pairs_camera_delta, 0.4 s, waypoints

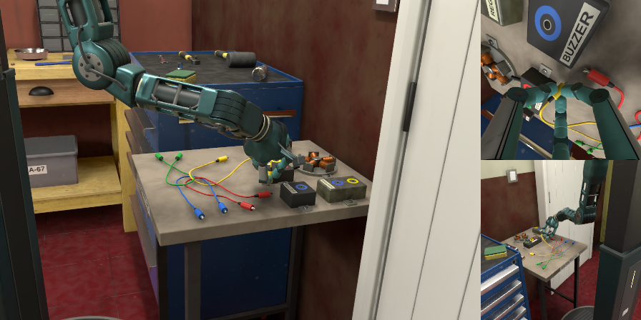R 66 35 1060, 10 64 76, -96 26 -9, 9, tips 0 -15 152, 8 4 150, -12 7 152. Base. Camera 1246, 3 -93 -36

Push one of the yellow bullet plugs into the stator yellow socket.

position x=+1 y=-2 z=+7 rotation rx=-2.5 ry=-0.3 rz=+0.5 grip=-9 thumb thumb_x=+0 thumb_y=+4 thumb_z=-2 index index_x=+2 index_y=+1 index_z=+1 middle middle_x=+3 middle_y=-3 middle_z=-1 | base forward=+0 left=+0 turn_left=+0.0
